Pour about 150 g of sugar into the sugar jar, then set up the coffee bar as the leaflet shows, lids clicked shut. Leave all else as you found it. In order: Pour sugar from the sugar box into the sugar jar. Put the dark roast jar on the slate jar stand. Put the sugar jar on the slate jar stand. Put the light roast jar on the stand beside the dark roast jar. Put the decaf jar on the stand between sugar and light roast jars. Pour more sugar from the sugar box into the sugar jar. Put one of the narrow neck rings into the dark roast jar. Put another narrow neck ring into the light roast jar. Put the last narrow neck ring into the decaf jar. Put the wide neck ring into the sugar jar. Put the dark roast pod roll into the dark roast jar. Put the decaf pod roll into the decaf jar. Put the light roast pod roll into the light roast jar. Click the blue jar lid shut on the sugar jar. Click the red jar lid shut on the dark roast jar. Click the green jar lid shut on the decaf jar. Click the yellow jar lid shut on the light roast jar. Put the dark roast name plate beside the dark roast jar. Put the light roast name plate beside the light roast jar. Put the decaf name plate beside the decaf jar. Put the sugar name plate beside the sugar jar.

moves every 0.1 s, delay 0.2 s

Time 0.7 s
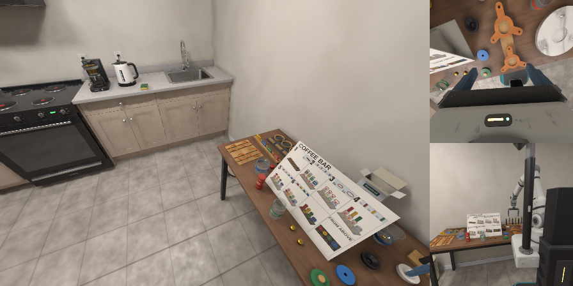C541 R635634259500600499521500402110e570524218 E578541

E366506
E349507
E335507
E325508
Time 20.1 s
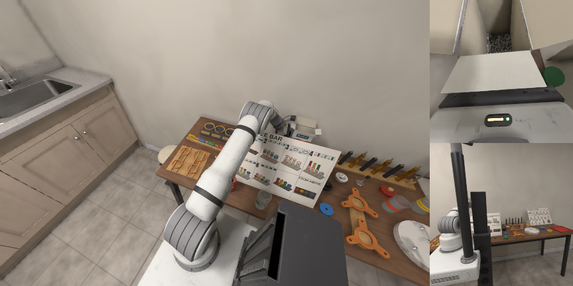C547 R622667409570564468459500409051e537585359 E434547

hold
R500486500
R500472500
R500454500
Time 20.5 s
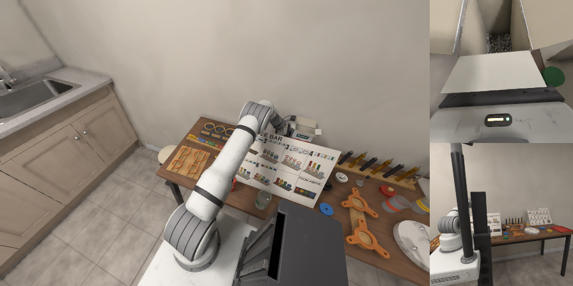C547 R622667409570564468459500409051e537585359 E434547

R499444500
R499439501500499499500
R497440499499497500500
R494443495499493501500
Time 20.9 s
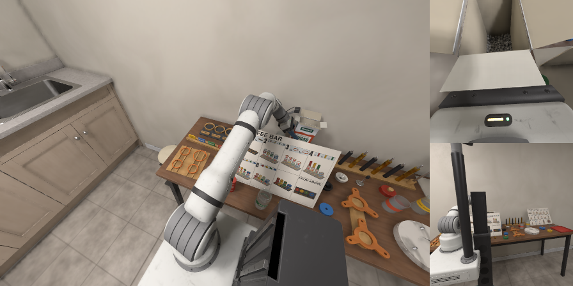C547 R622651409569565469459500409051e535575356 E434547

R491445493499488502500
R487451490499485503500
R485459488498483503500
R485467488498482503500
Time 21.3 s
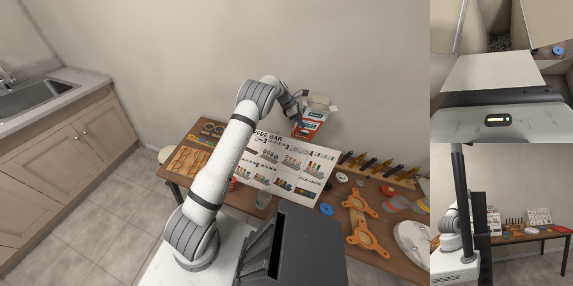C547 R619627407571567476469498405051e530558347 E434547

R485472488499482504500
R484476488499482504500
R484478488498482503500
R484479488498482503500
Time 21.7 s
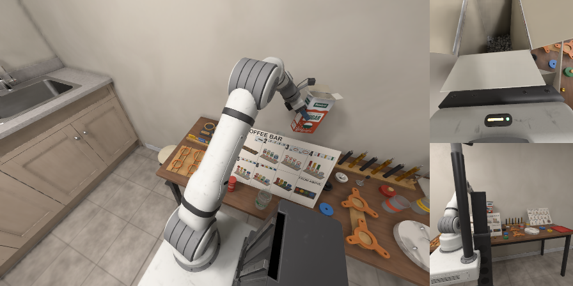C547 R613613402570571494496495400051e523541333 E434547

R484480488499482504500
R484480488499482504500
R484480487499482504500
R484480487499482503500
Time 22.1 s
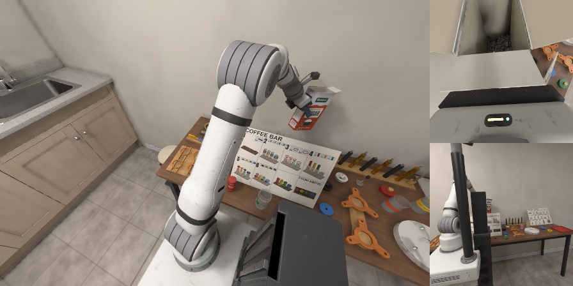C547 R606605397565575511524493403051e516530320 E434547

R484480487499482503500
R483481487498482503500
R484483487498482503500
R484484486497482502500
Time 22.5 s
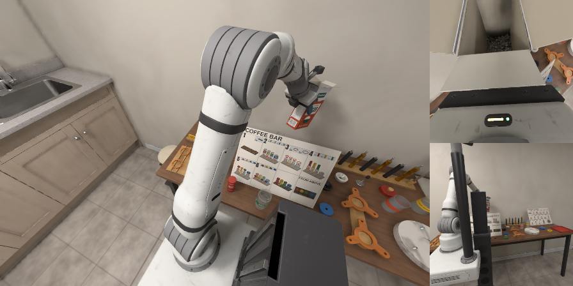C547 R600599392556579525547494412051e511524308 E434547

R484486485497482502500
R483487486497482502500
R483488485497482502500
R483488485497482502500
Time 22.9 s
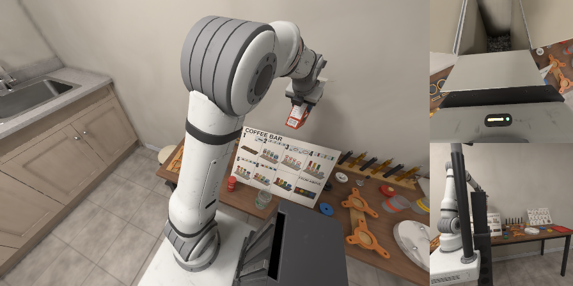C547 R593592387543583535570494429051e506520300 E434547

R483489485497482501500
R483491485496482501500
R483492485496482501500
R483493485496482501500
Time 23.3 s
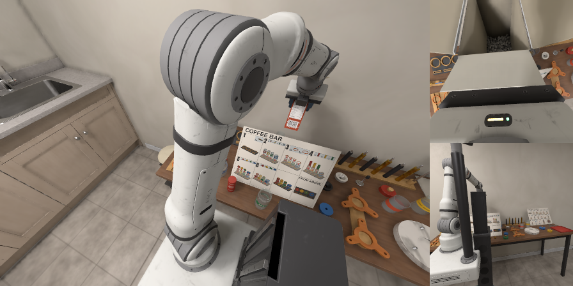C547 R584588380528586542589494454051e502518293 E434547

R483493484496482500500
R483494484496482500500
R483495484495482500500
R484495484495482500500
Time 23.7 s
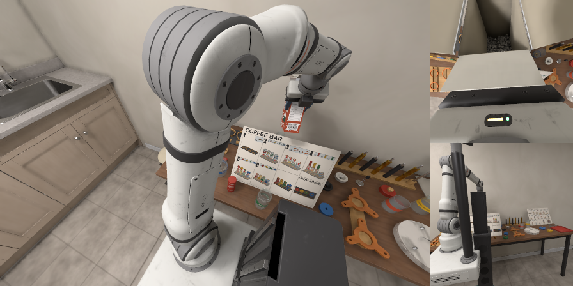C547 R577585373514589542598493481051e499517290 E434547

R484496484496481500500
R484497484496482500500
R484497484495482499500
R484498484495482499500
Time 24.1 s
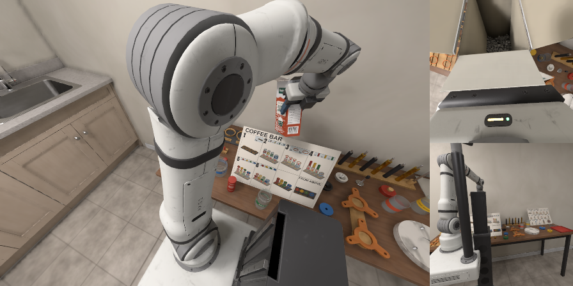C547 R570584366503592539599493509051e497517287 E434547

R483499483496482499500
R484501483496482499500
R484502484495482499500
R484503484495482499500
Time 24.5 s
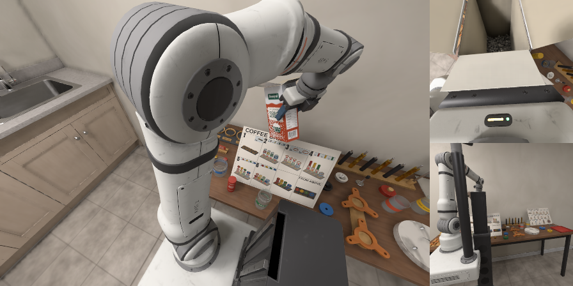C547 R564584360495595532594494533051e494517285 E434547

R484505484496481499500
R484509483496481499500
R485514483495482499500
R485523483495483499500
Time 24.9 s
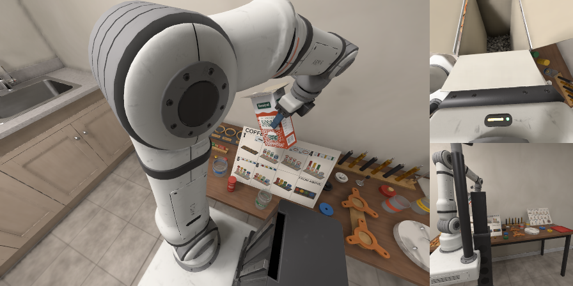C547 R556586353488597522579496561051e491516283 E434547

R486532484496484499500
R490542489497488499500
R495550494498493500500
R498554497
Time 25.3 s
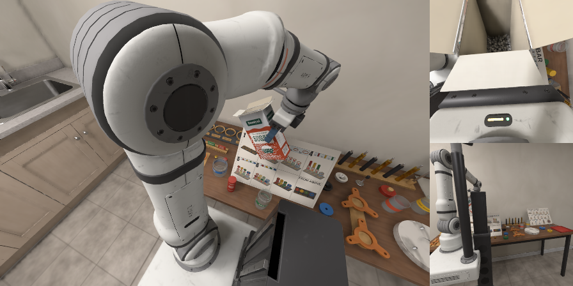C547 R550595346486598513562499578051e489516282 E434547

R498552499499500499500
R494542502496500494500
R490530506493500489500
R487516508491500485500
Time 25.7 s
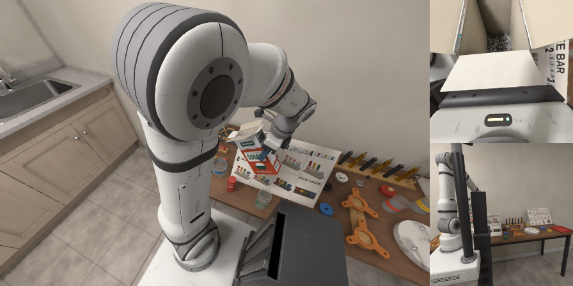C547 R548620344485598509555501584051e495517287 E434547

R486508508490500485500
R486504509490500485500
R486504510490500485500
R484505510490500485500
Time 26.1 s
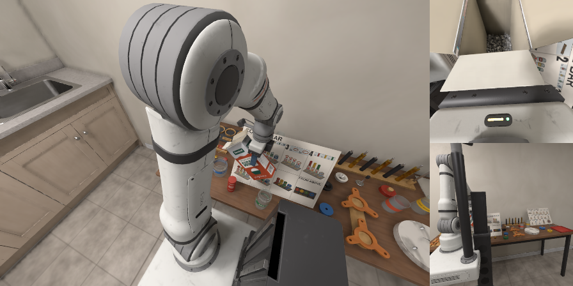C547 R544630347505600496555501584051e495517290 E434547

R483507509490500485500
R485509508490500485500
R487509508490500486500
R490507506492500488500
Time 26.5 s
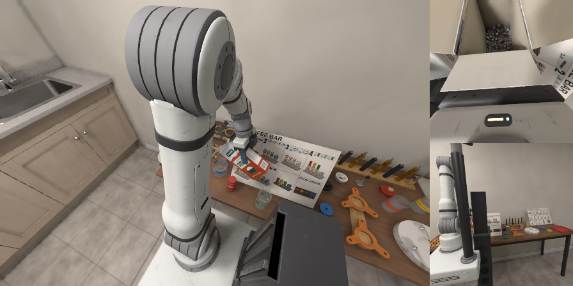C547 R538633351528594481555500584051e494518297 E434547

R493505504494500491500
R497502501496500495500
R499500500
R500498500500501499500
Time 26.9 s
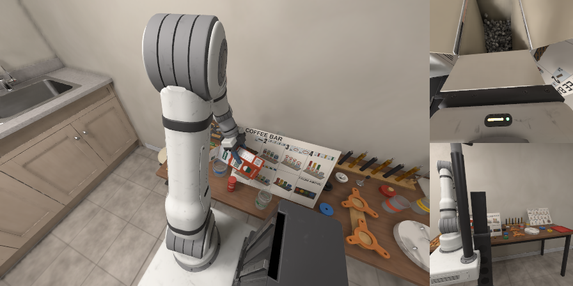C547 R533637354545584470555500584051e493521308 E434547

hold
R499498500499500499500
hold
R500498500
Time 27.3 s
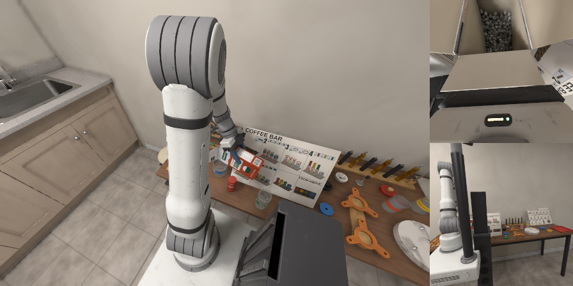C547 R533637354546584469556500583051e493521310 E434547

hold
hold
hold
R500498499
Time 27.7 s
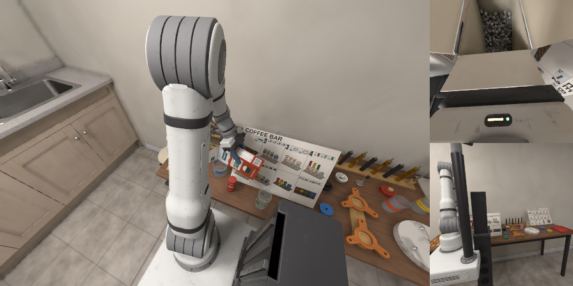C547 R533637354546583469555501583051e493521310 E434547

hold
hold
hold
hold
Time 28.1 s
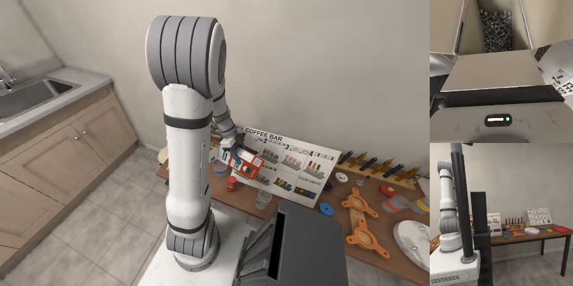C547 R533637354546583469555501583051e493521310 E434547

hold
hold
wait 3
R503500500498500497500
R505501501497500495500
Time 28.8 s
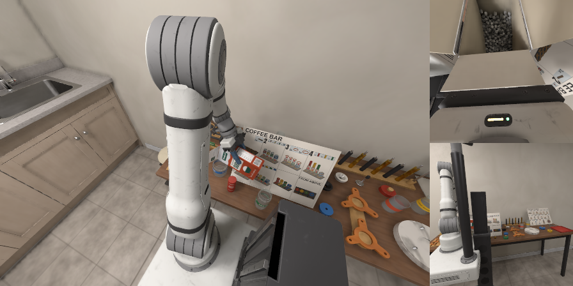C547 R533637354546583469555501583051e493521310 E434547

R502502502496500494500
R498500502497500494500
R496500501497500495500
R497500502496500495500
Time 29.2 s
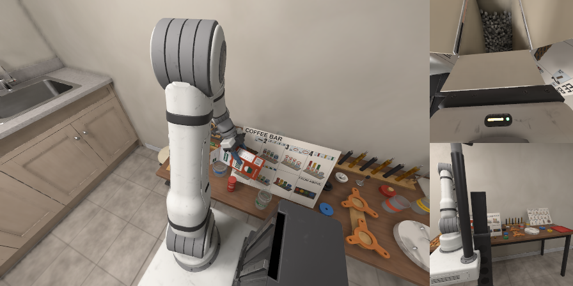C547 R535638354550579466555501583051e493523314 E434547

R497501502496500495500
R496501502496500494500
R496499502496500494500
R496499502496500494500
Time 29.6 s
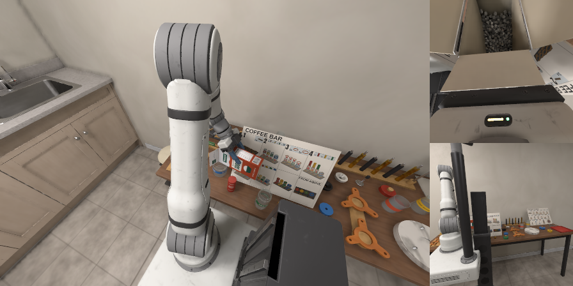C547 R533639355556574462556501583051e492524318 E434547

R497498502497500495500
R497497502497500496500
R498497501498500497500
hold
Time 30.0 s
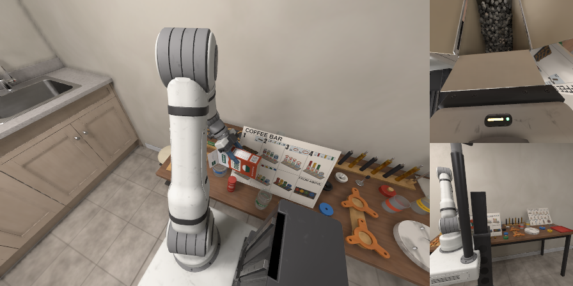C547 R532639356561568459555500583051e490527323 E434547

hold
hold
hold
R499498500499500498500
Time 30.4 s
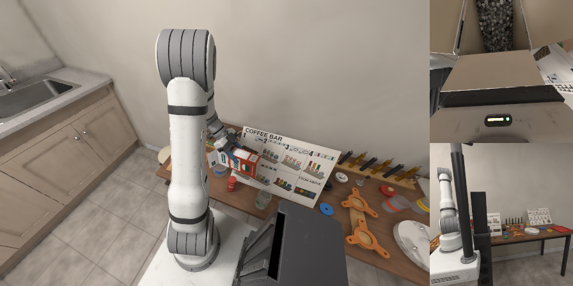C547 R531639357563566458555500583051e490527325 E434547

R498497501498500497500
hold
hold
hold
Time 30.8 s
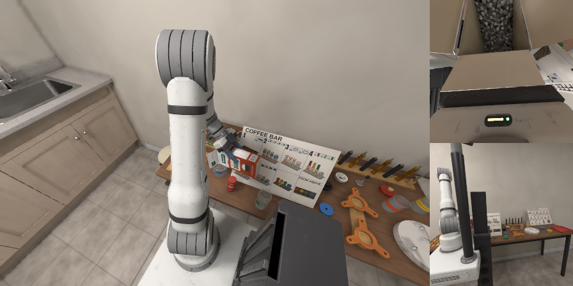C547 R531639357563565458555500583051e489528325 E434547

hold
hold
hold
hold
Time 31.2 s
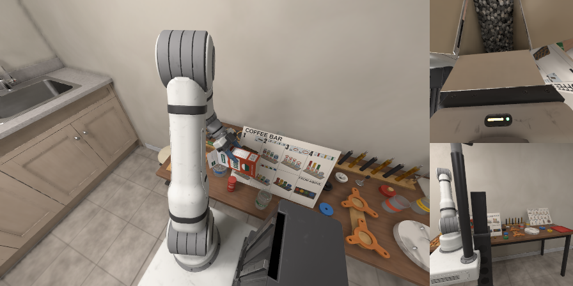C547 R531638357564564457555500583051e489528326 E434547

hold
hold
hold
hold
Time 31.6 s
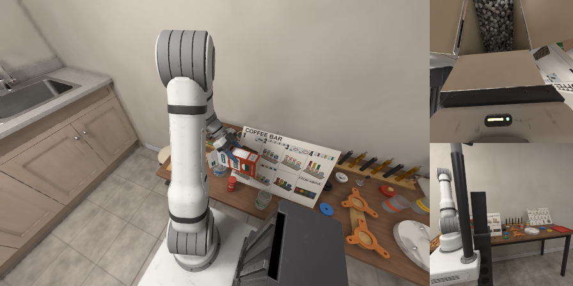C547 R531638357564564457555500583051e489528326 E434547

hold
hold
hold
hold
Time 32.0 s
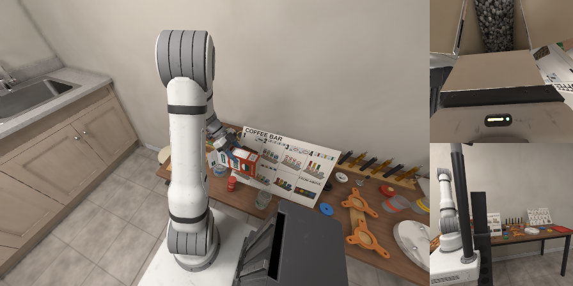C547 R531638357564564457555500583051e489528326 E434547

hold
hold
hold
hold
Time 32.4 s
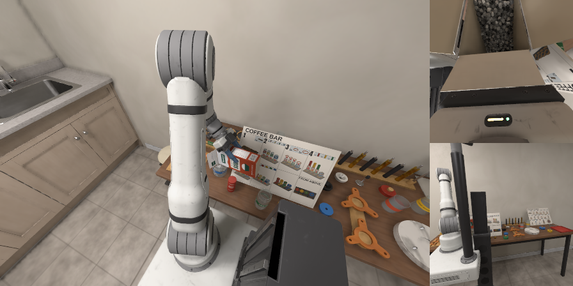C547 R531638357564564457555500583051e489528326 E434547

hold
hold
R499498500498500498500
R498497501498500497500
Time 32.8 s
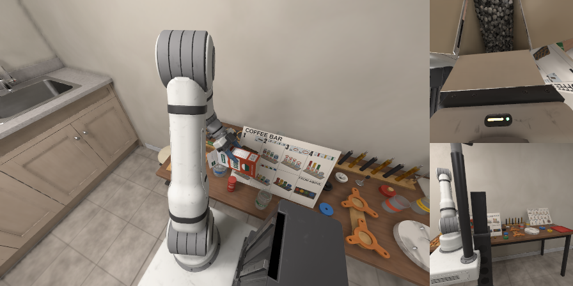C547 R531638357564564457555500583051e489528326 E434547

hold
hold
hold
R500499500499500499500
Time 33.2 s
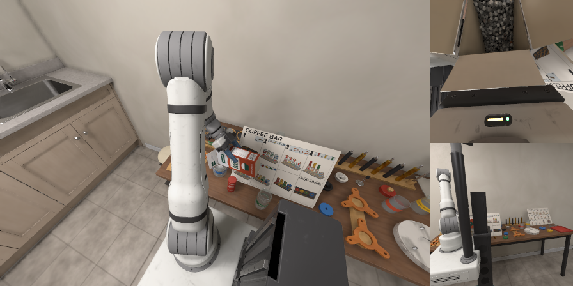C547 R530638357565562456555500583051e489528327 E434547

hold
hold
hold
hold
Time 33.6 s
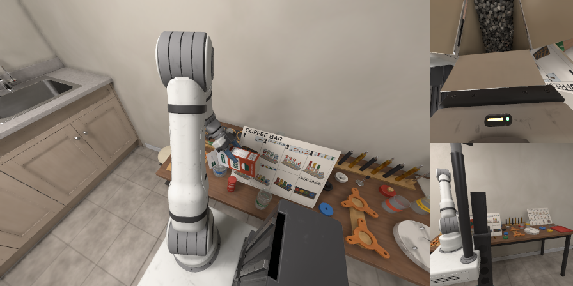C547 R531638357565562456555501583051e489528327 E434547

hold
hold
hold
hold
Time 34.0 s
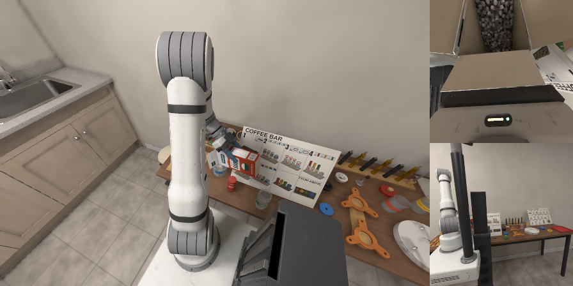C547 R530638357565562456555501583051e489528327 E434547

hold
hold
hold
hold
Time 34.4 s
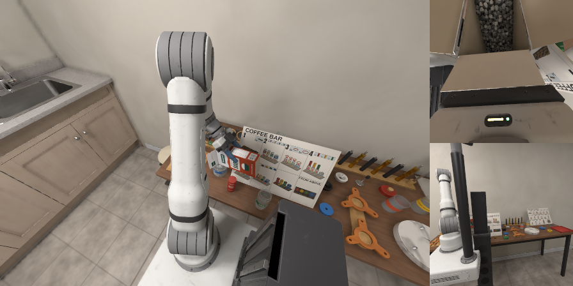C547 R530638357565562456555501583051e489528327 E434547

hold
hold
R498497500499500498500
R498497501498500497500
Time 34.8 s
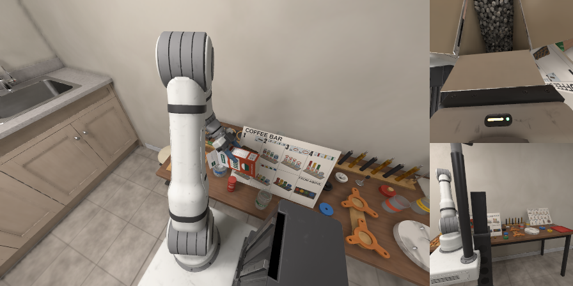C547 R530638357565562456555501583051e489528327 E434547

R498497501
hold
hold
R500499500
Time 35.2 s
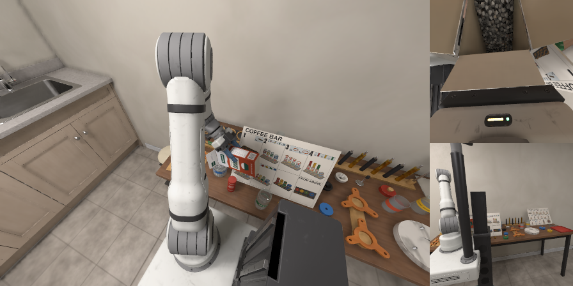C547 R530638357566560455555501583051e488529328 E434547

hold
hold
hold
hold
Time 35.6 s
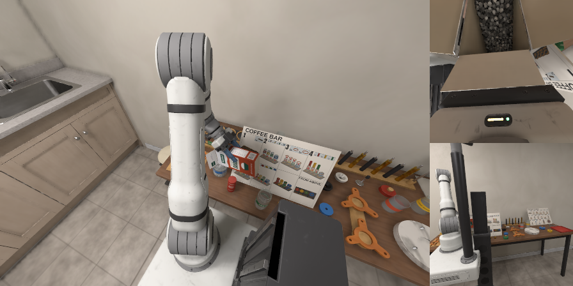C547 R530638357566560455555501583051e488529328 E434547

hold
hold
hold
hold
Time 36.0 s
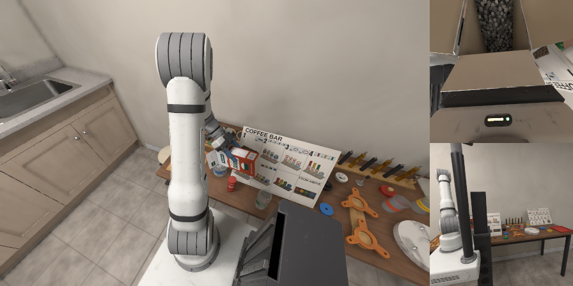C547 R530638357566560455555501583051e488529328 E434547

hold
hold
hold
hold
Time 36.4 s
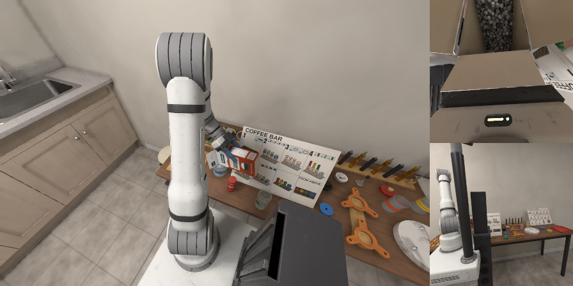C547 R530638357566560455555501583051e488529328 E434547

hold
hold
hold
hold
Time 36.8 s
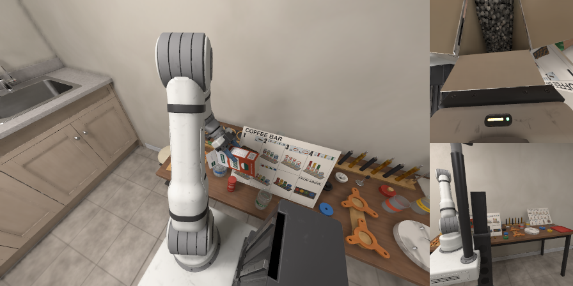C547 R530638357566560455555501583051e488529328 E434547

R499497501499500498500
R498496501498500497500
hold
hold
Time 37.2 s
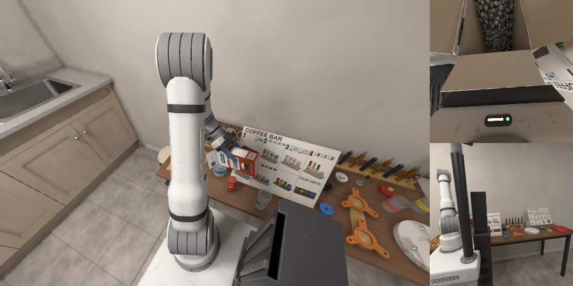C547 R530638358567559455555500583051e488529328 E434547

hold
hold
hold
hold
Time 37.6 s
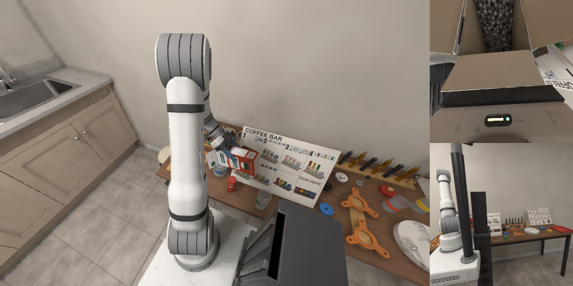C547 R529637358568558455555501583051e488529329 E434547

hold
hold
hold
hold
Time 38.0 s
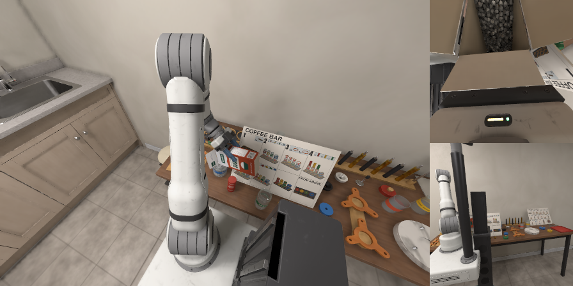C547 R529637358568558454555501583051e488529329 E434547

hold
hold
hold
hold
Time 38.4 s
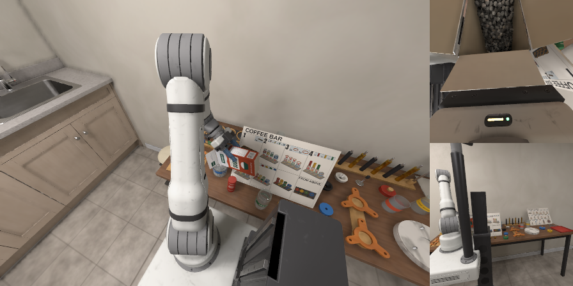C547 R529637358568558454555501583051e488529329 E434547

hold
hold
hold
hold
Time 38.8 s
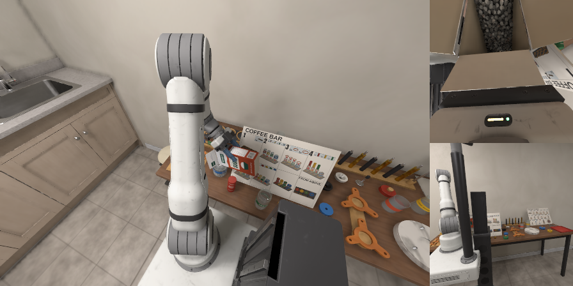C547 R529637358568558454555501583051e488529329 E434547

hold
hold
hold
R498498501499500498500
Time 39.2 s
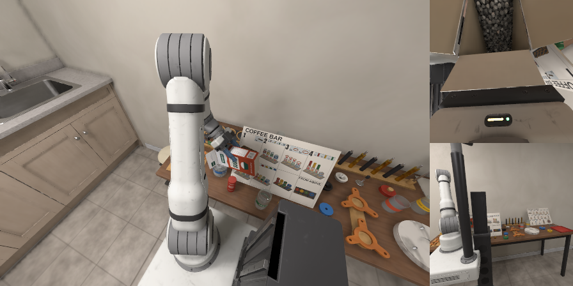C547 R529637358568558454555501583051e488529329 E434547

R498497501498500497500
R498497501
hold
hold
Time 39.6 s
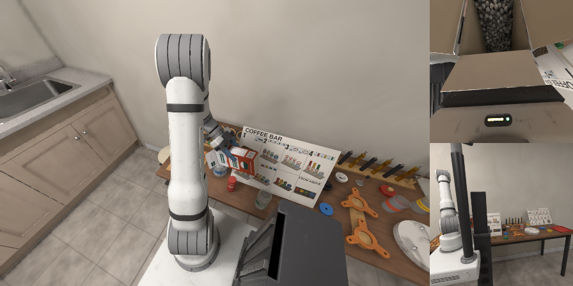C547 R529637358569556454555500583051e487530330 E434547

hold
hold
hold
hold
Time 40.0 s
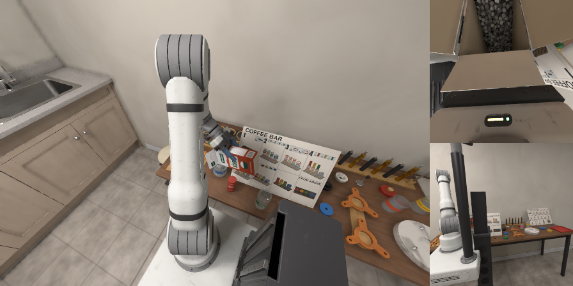C547 R529637358569556454556501583051e487530330 E434547

hold
hold
hold
hold
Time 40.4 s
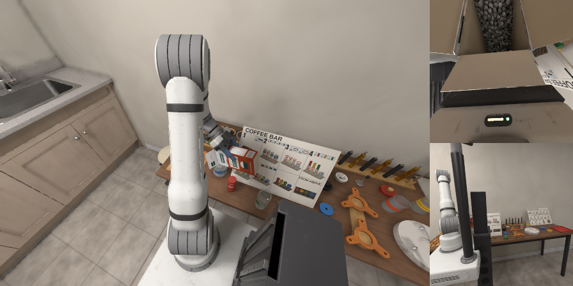C547 R529637358569556454555501583051e487530330 E434547

hold
hold
hold
hold
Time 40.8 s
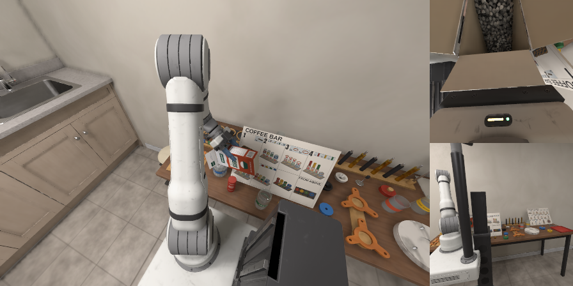C547 R529637358569556454555501583051e487530330 E434547

hold
hold
hold
hold
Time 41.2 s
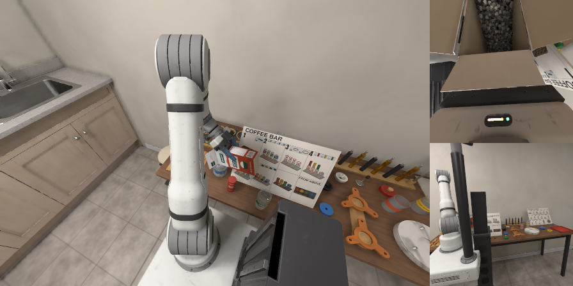C547 R529637358569556454555501583051e487530330 E434547

hold
hold
hold
hold
